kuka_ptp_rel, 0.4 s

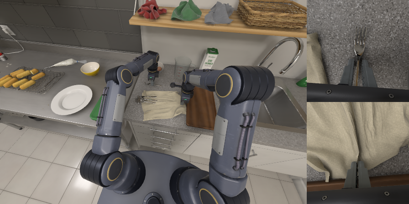R joints -30 48 -22 86 -4 53 106, 519 -89 22, 0 0 -100, 100 0 0, 2. L joints -4 67 10 41 -30 77 -74, 667 146 17, 0 0 -100, 100 0 0, 14. Torso joints 541. Base. Head 11 54. Camera 46 15 635, 58 12 -81, 20 -98 0

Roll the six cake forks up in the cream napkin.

R: GRIP(0.0)
L: PTP_REL {A1 -0.57, A2 -0.97, A3 0.11, A4 -1.01, A5 0.25, A6 1.99, A7 -0.29}
L: GRIP(19.9)
